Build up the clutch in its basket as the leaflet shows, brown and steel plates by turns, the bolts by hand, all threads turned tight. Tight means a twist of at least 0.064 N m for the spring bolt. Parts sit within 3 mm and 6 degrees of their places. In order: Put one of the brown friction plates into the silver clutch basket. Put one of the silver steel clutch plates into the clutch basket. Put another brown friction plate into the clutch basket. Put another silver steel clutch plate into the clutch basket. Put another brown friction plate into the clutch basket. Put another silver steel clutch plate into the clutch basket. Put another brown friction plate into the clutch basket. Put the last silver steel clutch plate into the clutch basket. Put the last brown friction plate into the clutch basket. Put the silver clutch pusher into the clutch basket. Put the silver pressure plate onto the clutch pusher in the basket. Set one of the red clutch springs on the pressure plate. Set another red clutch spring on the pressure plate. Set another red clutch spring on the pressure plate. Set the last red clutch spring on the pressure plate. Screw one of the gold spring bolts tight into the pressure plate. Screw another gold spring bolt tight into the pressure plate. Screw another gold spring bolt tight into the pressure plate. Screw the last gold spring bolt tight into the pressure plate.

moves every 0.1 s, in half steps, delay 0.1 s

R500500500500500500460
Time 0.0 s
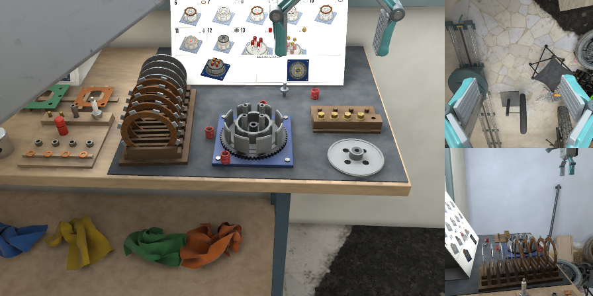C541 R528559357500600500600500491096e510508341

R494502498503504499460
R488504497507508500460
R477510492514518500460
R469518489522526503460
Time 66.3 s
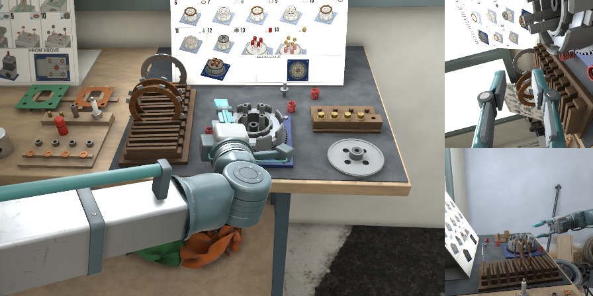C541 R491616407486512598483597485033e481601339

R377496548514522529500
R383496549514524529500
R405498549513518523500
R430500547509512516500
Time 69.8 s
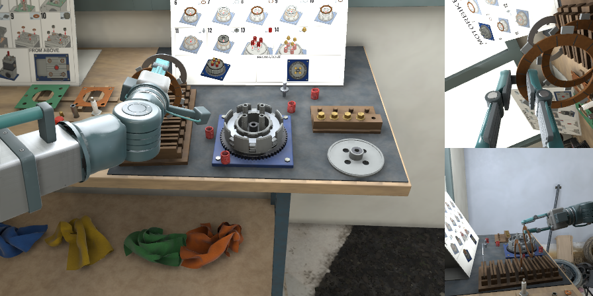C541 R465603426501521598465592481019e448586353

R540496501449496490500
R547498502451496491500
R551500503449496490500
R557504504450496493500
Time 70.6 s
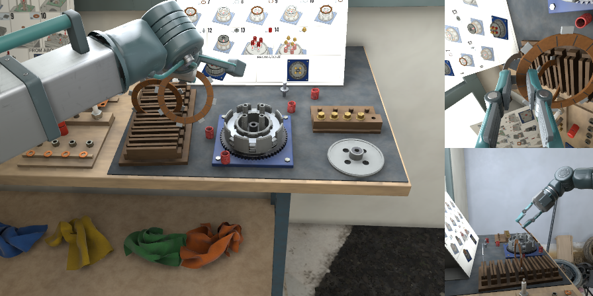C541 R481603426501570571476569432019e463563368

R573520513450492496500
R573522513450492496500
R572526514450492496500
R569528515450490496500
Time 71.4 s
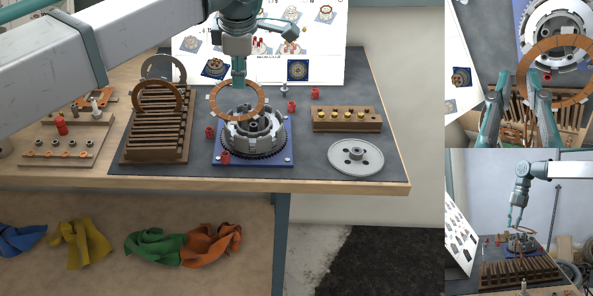C541 R504611430500598522487522403019e487557400

R530542506467494499500
R517532504
R508518503
hold
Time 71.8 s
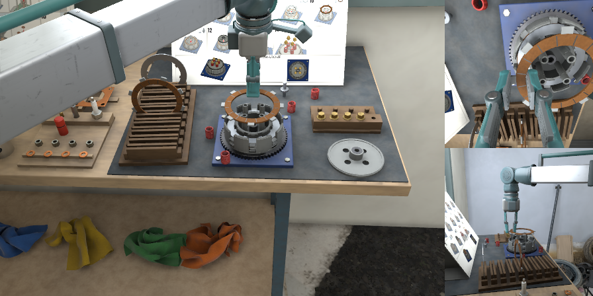C541 R510618432499600501491501400019e494561412

hold
hold
R500512500
R500524500497500501500
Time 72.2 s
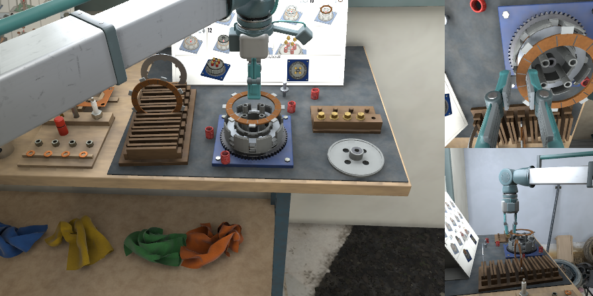C541 R511619432500600501491501400019e494562413

R500534500
R501536503496498499500
R499528502
R500520500
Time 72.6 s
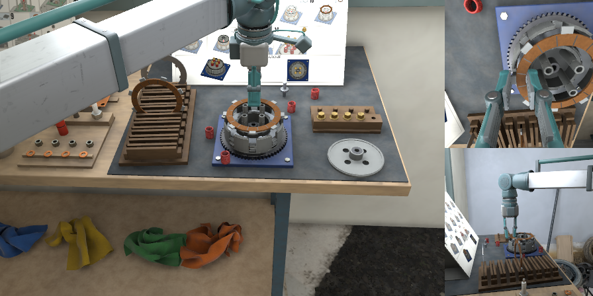C541 R511624432500600499491499400019e494566414

R500514500500500500500
R500512500500500500510
R500508500500500500507
hold
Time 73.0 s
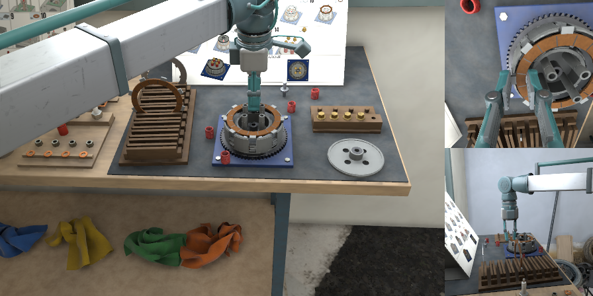C541 R511627432500600499492499400020e494569414

hold
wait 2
R500472500
R499446502
R486424510
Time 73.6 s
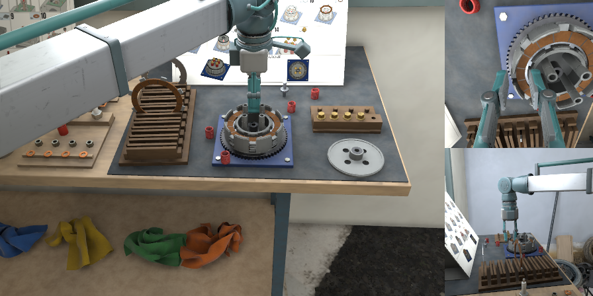C541 R511626432500600498492498400026e494569414

R468424522500500500489
R438432543
R411442561501500503500
R392454575500498507500
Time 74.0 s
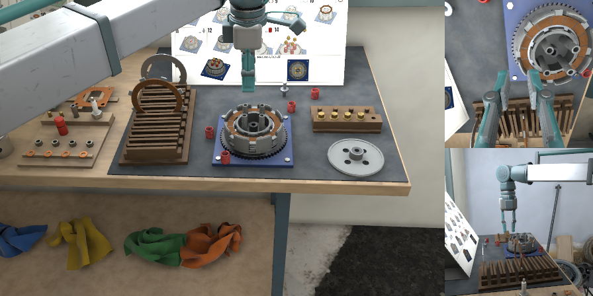C541 R507614435500600499492499400018e490558417

R385464579501496513500
R382474580502496516500
R381480581502494518500
R379488580503494521500
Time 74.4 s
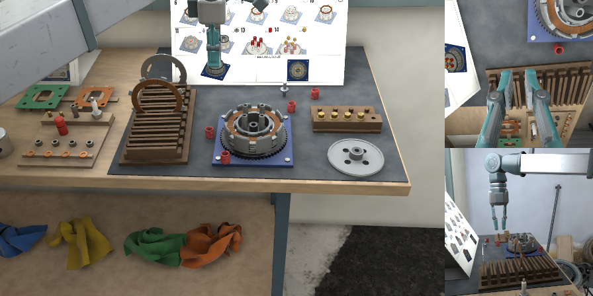C541 R488607447495600499493499400015e477552427

R386496578503494521500
R403506563502496518500
R426514547503496514500
R456512526
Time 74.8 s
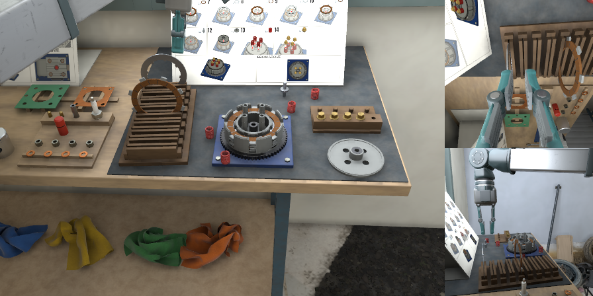C541 R469606460484599500497499400015e466551439

R479508513
hold
hold
R500500500
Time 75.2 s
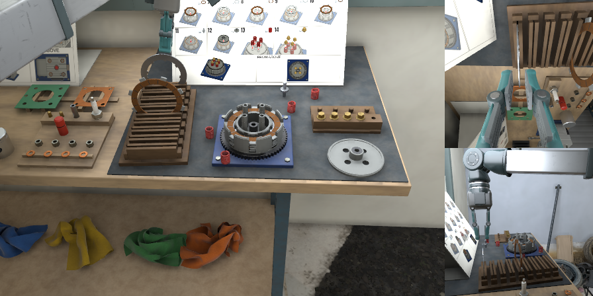C541 R464608463480598500498500400015e462553441

hold
R498504499
R497516501
R496526499
R494530501
R494530501
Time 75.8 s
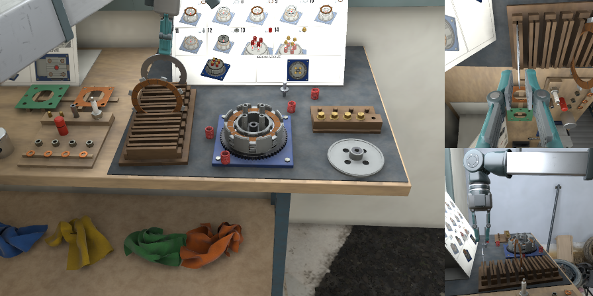C541 R463610463480598501498500400015e462555441

R494530501
R496526499
R496520499
hold
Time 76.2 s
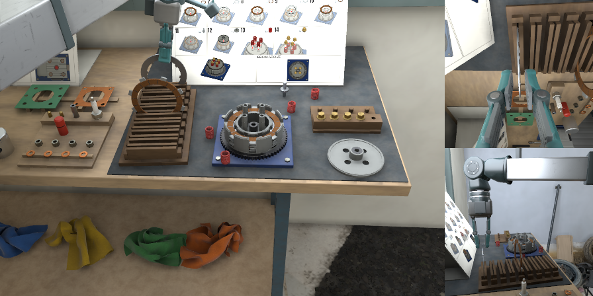C541 R462615463480598500498500400015e461559441

R497506501
R500502500
R500502500500498500485
hold
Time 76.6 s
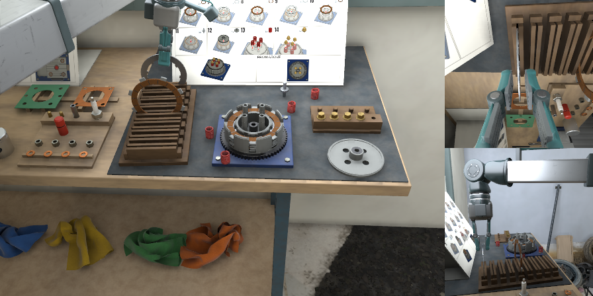C541 R462616463480598501498500400015e461561441

R500500500
hold
hold
hold
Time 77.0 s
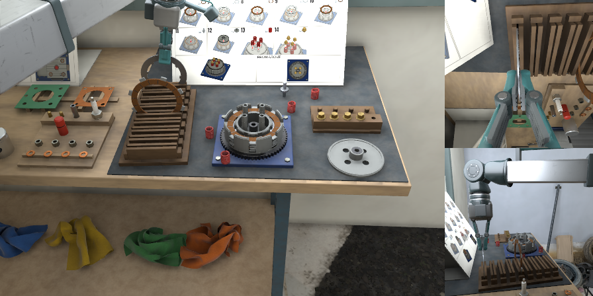C541 R462616463480598500499500400002e461561441

hold
hold
R500474500
R500450500
R504438498503500502500
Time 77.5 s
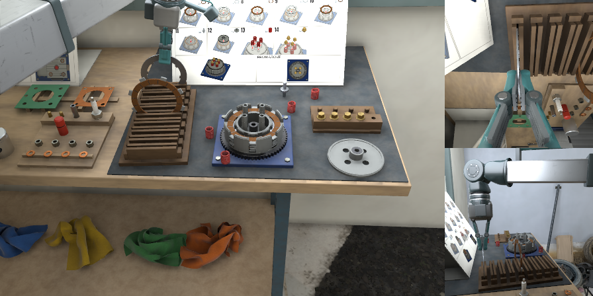C541 R462616463480598500499500400001e461560441

R506446494508500503500
R515462488517498504500
R524474482527496506500
R538482472539494507500
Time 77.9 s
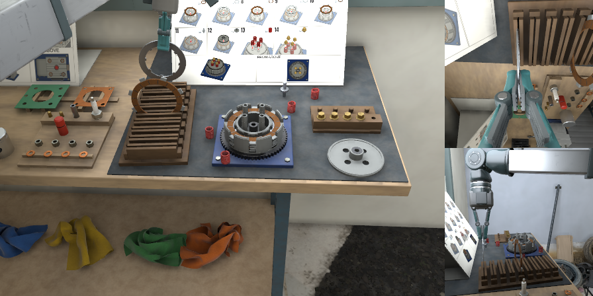C541 R463607463479598504499504400001e462552439

R547488462545492508500
R560494449548492508500
R567498439549494506500
R574502432549494506500
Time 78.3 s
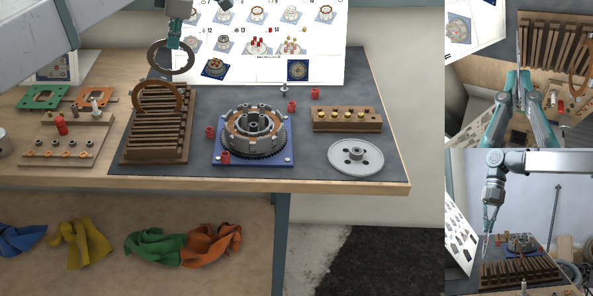C541 R470604457475593525502527404001e470552422

R577506424547494505500
R582510417548494503500
R584516410549496502500
R587518406549496502500
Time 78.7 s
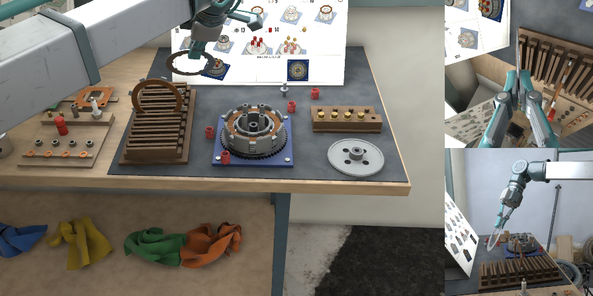C541 R482605445470582549504552415001e482559399

R585522405548498501500
R582526406548498501500
R577530407549498499500
R572530411550500497500
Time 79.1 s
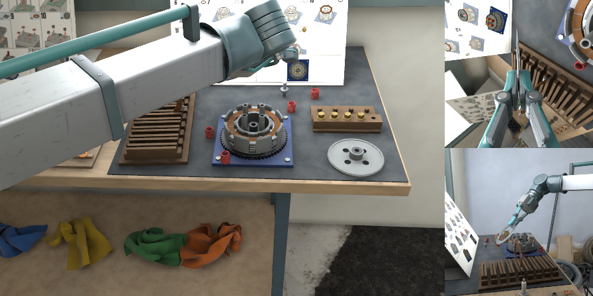C541 R496609430469565569505574433001e495570375

R566532416548500496500
R557532425547502498500
R548532436545502497500
R536532450540502498500
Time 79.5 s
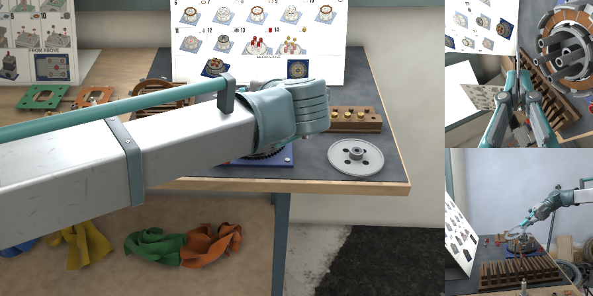C541 R508614416469544584506589456001e504585355

R524530463531502497500
R514520478518500498500
hold
hold
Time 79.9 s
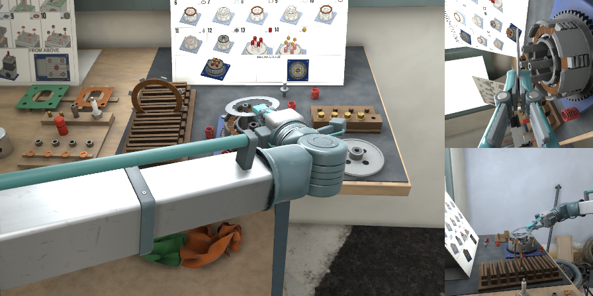C541 R513619408471527592507596474001e508598345

hold
R500508500
R500514500
R500520500
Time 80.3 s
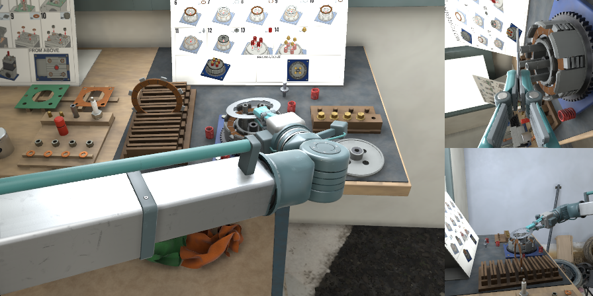C541 R513619408470526592508597475001e508598345

R500520500
R498520499
R498518499
R500516500
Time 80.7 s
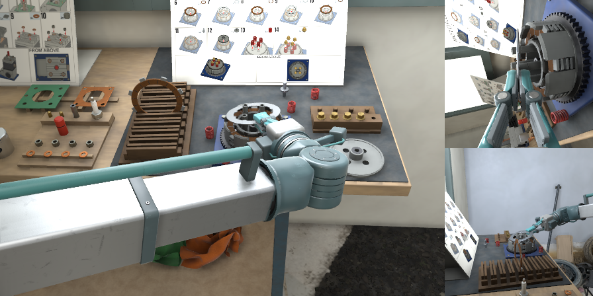C541 R513623408470526592508597475001e508601345

R500512500502500501510
R500508500502500501507
hold
hold
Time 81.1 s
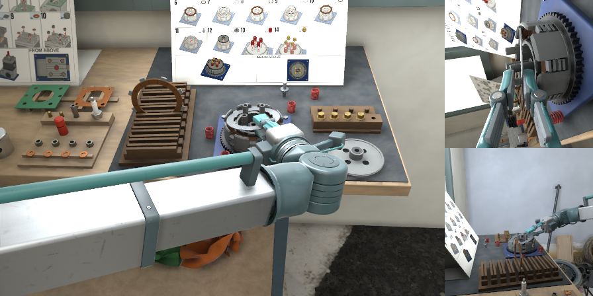C541 R513624408470525592507597476014e508604345

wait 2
R507498483
R511492466
R514486454
R513480456
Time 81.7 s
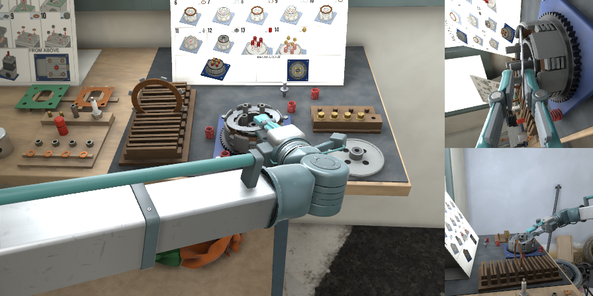C541 R514624406470525592507597476013e509604343

R507476468499502502500
R497474479501506503520
R474474499503512509500
R449476519506518516500
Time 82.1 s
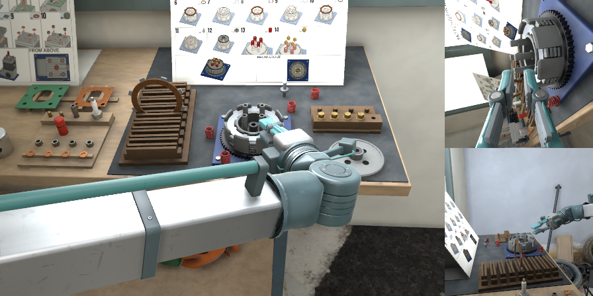C541 R515621400471525592506597476013e509600338

R417480538509522523500
R395484553511526527500
R379488559511526527500
R375490561513524528500
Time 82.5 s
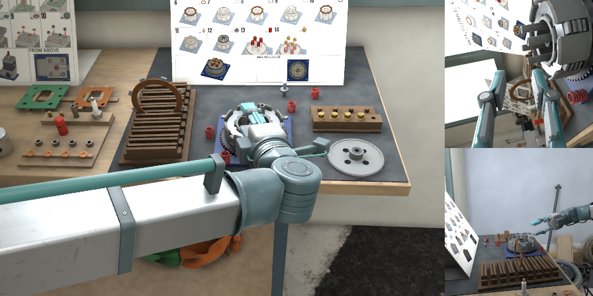C541 R504617405479519596493598480033e494600339

R375492561513524528500
R375494561513524528500
R378496560514524529500
R382498561517524528500
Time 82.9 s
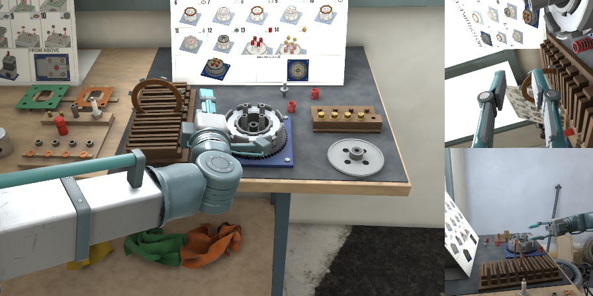C541 R483616415491509599476596489033e469602345

R403500558514518522500
R427500552508510513500
R459500535
R481500518
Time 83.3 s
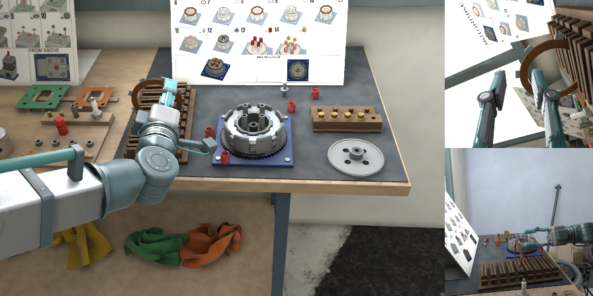C541 R466615425502501600462593500033e449606352

hold
hold
hold
R500500514
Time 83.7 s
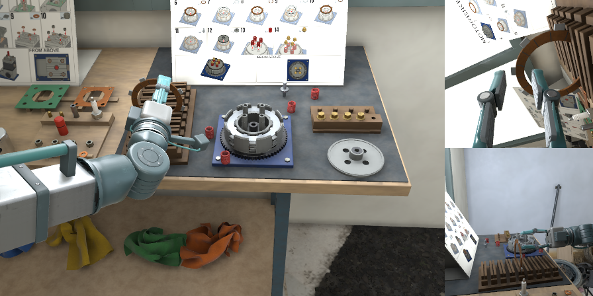C541 R464615427502501600462592500033e446606354

R501498524
R501498532
R499500526
R501500517
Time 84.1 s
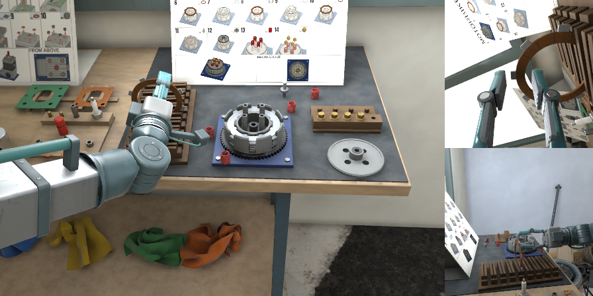C541 R464615431502501600462592500033e447606357

R501500513
hold
R499500504
hold
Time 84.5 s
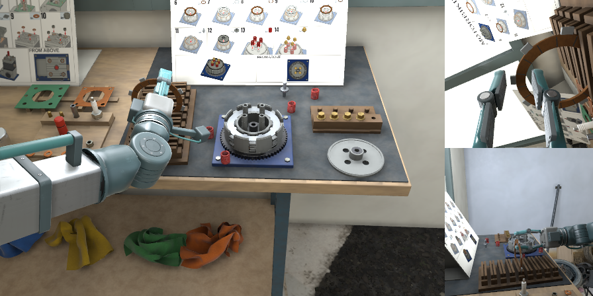C541 R464615433502501600462592500033e447606359

R500500500500500500467
R500500500
hold
hold
hold
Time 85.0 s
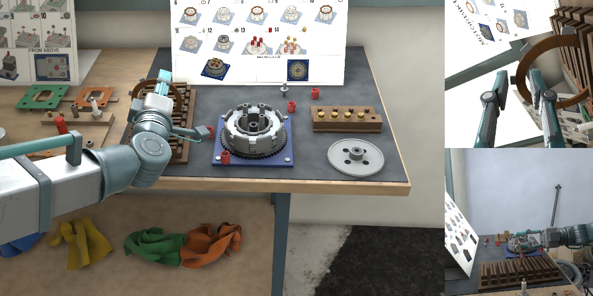C541 R464615433502501600462592500023e447606359

hold
hold
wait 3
R500476500
R500450500
